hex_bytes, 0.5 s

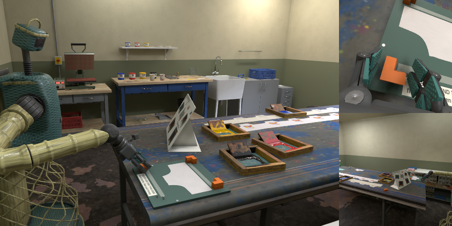R -118 554 1124, 62 75 23, 36 -2 -93, 64. Base. Camera 597, 0 26 97, 100 -1 0

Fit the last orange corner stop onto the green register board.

9797015EE7FB81B7FC589800800800
